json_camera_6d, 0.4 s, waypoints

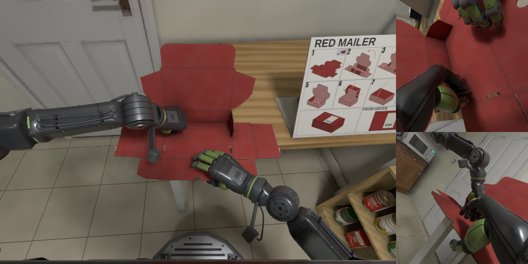R 15 120 563, -55 13 83, -61 -74 -29, 58, tips 15 10 124, 21 83 126, 4 83 125, -13 83 122, -28 85 109. L -91 -6 642, -29 21 93, -93 16 -33, 0, tips 14 -36 124, 22 -49 122, 5 -51 123, -10 -43 56, -22 -42 51. Base. Head 0 54. Camera 1333, 0 -59 -81
{"right": {"position": [0.015, 0.120, 0.563], "rotation": [-0.571, 0.665, -0.482, -0.609, -0.736, -0.294], "gripper": 0.058, "thumb": [0.015, 0.010, 0.124], "index": [0.021, 0.083, 0.126], "middle": [0.004, 0.083, 0.125], "ring": [-0.013, 0.083, 0.122], "little": [-0.028, 0.085, 0.109]}, "left": {"position": [-0.091, -0.006, 0.642], "rotation": [0.220, 0.965, -0.143, -0.930, 0.163, -0.329], "gripper": 0.000, "thumb": [0.014, -0.036, 0.124], "index": [0.022, -0.049, 0.122], "middle": [0.005, -0.051, 0.123], "ring": [-0.010, -0.043, 0.056], "little": [-0.022, -0.042, 0.051]}, "base": [0.000, 0.000, 0.000], "head": [0.000, 0.944]}

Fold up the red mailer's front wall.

{"right": {"position": [0.003, 0.071, 0.529], "rotation": [-0.517, 0.690, -0.506, -0.698, -0.682, -0.217], "gripper": 0.047, "thumb": [0.015, 0.011, 0.124], "index": [0.021, 0.083, 0.125], "middle": [0.004, 0.083, 0.125], "ring": [-0.013, 0.083, 0.122], "little": [-0.028, 0.085, 0.109]}, "left": {"position": [-0.096, 0.002, 0.652], "rotation": [0.217, 0.964, -0.154, -0.927, 0.154, -0.343], "gripper": 0.000, "thumb": [0.017, -0.052, 0.119], "index": [0.022, -0.049, 0.122], "middle": [0.005, -0.051, 0.123], "ring": [-0.010, -0.043, 0.056], "little": [-0.022, -0.042, 0.051]}, "base": [0.001, 0.000, 0.000], "head": [0.004, 0.943]}
